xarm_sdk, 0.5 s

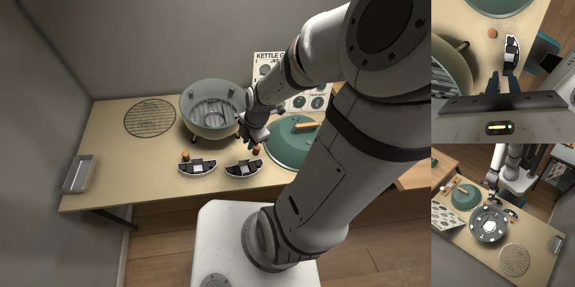R 366 57 928, 1 0 -100, -86 -51 -1, 20. Camera -8 154 1490, 54 3 -84, 6 -100 0
arm.set_servo_cartesian([365.6, 56.6, 927.7, -179.6, -0.2, -59.6])
arm.set_gripper_position(155)

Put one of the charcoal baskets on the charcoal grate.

arm.set_servo_cartesian([363.8, 54.9, 854.4, -179.7, -0.2, -71.3])
